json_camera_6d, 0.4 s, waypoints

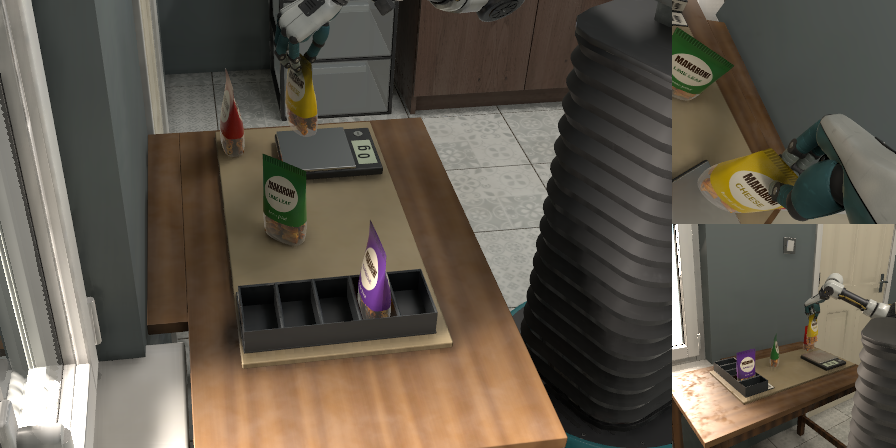R -64 -278 1629, -16 65 75, -83 32 -46, 0, tips 15 38 124, 22 52 126, 4 52 124, -13 50 122, -28 50 109. Base. Camera 991, 2 -80 -60
{"arm": {"position": [-0.064, -0.278, 1.629], "rotation": [0.535, 0.693, -0.483, -0.829, 0.321, -0.458], "gripper": 0.000, "thumb": [0.015, 0.038, 0.124], "index": [0.022, 0.052, 0.126], "middle": [0.004, 0.052, 0.124], "ring": [-0.013, 0.050, 0.122], "little": [-0.028, 0.050, 0.109]}, "base": [0.000, 0.000, 0.000]}

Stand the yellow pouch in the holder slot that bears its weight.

{"arm": {"position": [-0.146, -0.265, 1.481], "rotation": [0.333, 0.753, -0.567, -0.937, 0.195, -0.290], "gripper": 0.000, "thumb": [0.017, 0.051, 0.119], "index": [0.020, 0.043, 0.122], "middle": [0.004, 0.051, 0.123], "ring": [-0.013, 0.048, 0.121], "little": [-0.028, 0.050, 0.109]}, "base": [0.000, 0.000, 0.000]}
